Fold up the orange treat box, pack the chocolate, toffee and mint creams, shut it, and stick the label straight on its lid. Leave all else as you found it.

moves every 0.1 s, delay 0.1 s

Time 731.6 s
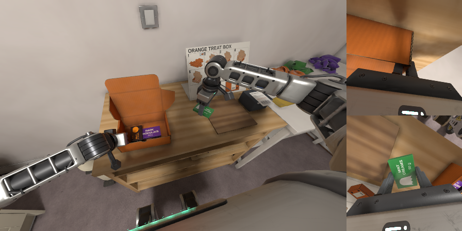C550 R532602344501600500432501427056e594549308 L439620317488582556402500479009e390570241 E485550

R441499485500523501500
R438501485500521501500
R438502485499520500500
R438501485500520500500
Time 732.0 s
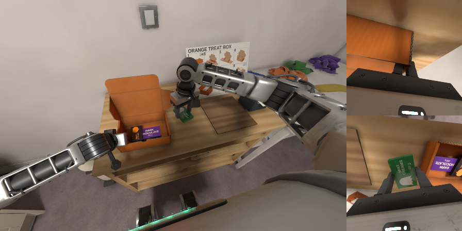C550 R509602338500600500414500449056e580553314 L439620317488582556402500479009e390570241 E485550

R438502484500520500500
R443507486500517500500e448507503
R452516489500512500500e457506499
R466526493500507501500
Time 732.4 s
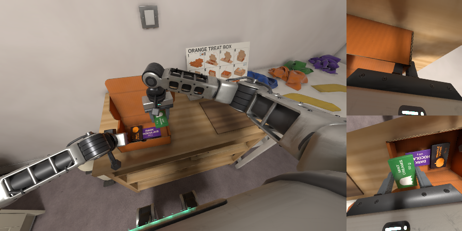C550 R484604331501600500403501474056e556556317 L439620317488582556402500479009e390570241 E485550

R479533496
R490535498
R497533500
R500526501
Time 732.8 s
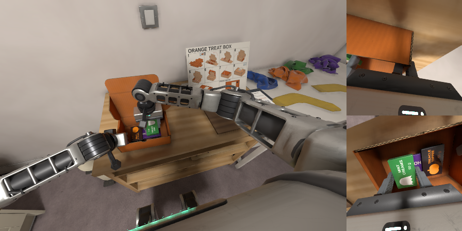C550 R476617329500600500402500478056e546561314 L439620317488582556402500479009e390570241 E485550

R500516501
R500508501
hold
hold
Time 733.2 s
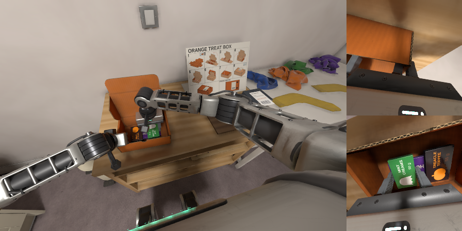C550 R476623329500600500402500478056e545565313 L439620317488582556402500479009e390570241 E485550

hold
R500500500500500500513
hold
hold
hold
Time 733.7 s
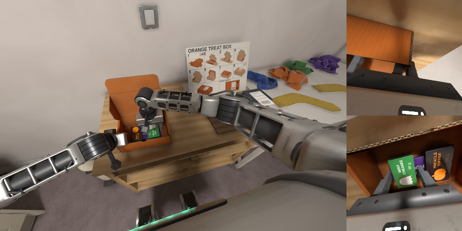C550 R476623329500600500402500478069e546565313 L439620317488582556402500479009e390570241 E485550

R499498501
R499481501
R501462500499501500500
R509455501495507503500e514484510
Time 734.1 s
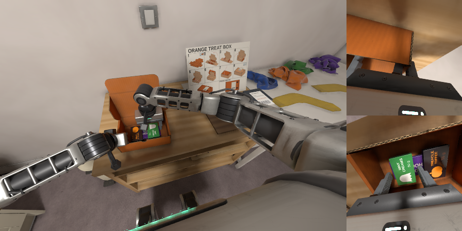C550 R476615329500600500402500479069e546562314 L439620317488582556402500479009e390570241 E485550

R517457501489513507500
R527459502482520510500
R533461503477526513500
R536462504476528514500
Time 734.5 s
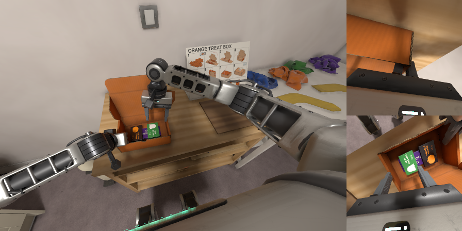C550 R486596330482596479402484509069e562559316 L439620317488582556402500479009e390570241 E485550

R535462505476528515500
R525466510475529515500
R513471517475529515500
R502476523475528514500
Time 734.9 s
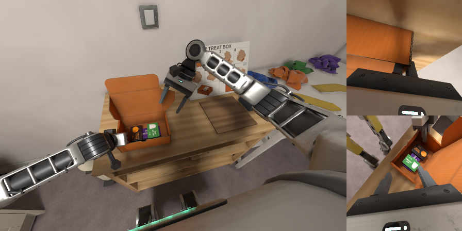C550 R497581334449577462421475556069e577561311 L439620317488582556402500479009e389570241 E485550

R497479527475528514500
R495480529476529515500
R495480530477529515500e508508492
R494481528478526513500
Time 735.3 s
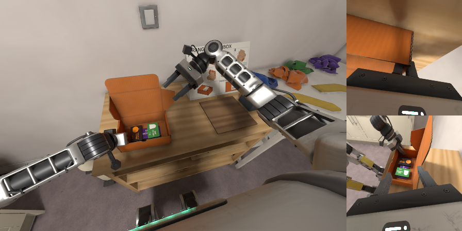C550 R496571346419549468457488590069e580565308 L439620317488582556402500479009e390570241 E485550

R491484524481523512500
R482491512488514508500
R474498500
R469501495
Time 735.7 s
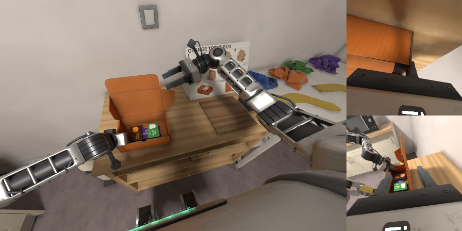C550 R489567352408534479478503598069e578568306 L439620317488582556402500479009e389570241 E485550

R471500494
R483500496
R494500499
R499501501
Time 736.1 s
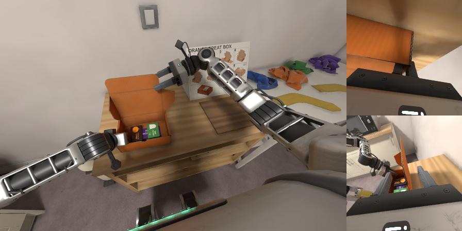C550 R481567350408534479478502598069e574568307 L439620317488582556402500479009e390570241 E485550

hold
R500501501500500500460
R500501501500500500460
R500501501500500500460
R500500501500500499470
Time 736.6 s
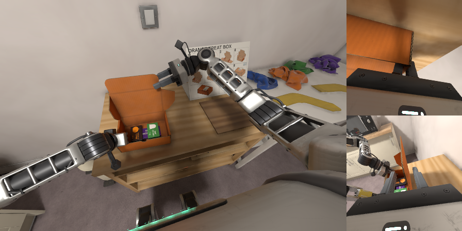C550 R481567350408534479478502598020e574569307 L439620317488582556402500479009e390570241 E485550

hold
R500500500500500500500
R500501500502500501500
R501501497514500503500
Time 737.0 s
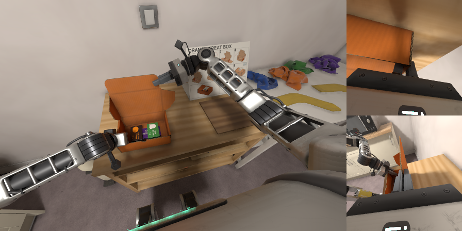C550 R481567350408534479479502598002e574569307 L439620317488582556402500479009e390570241 E485550

R501502495527500506500
R501503494532500507500
R501504494533500507500
R501505495534500507500
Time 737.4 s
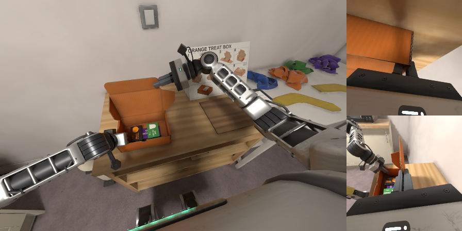C550 R481567347406532492480464591002e580574301 L439620317488582556402500479009e390570242 E485550

R501506496535500508500
R501506496535500508500
R501507496534500507500
R501508498534500507500
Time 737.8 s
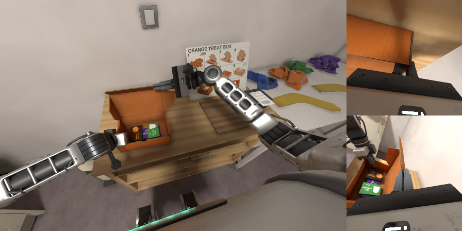C550 R482569345403523505485426566002e583580293 L439620317488582556402500479009e390570242 E485550

R500508499534500508500
R500509500533500508500
R500509500533500507500
R500509500533500507500
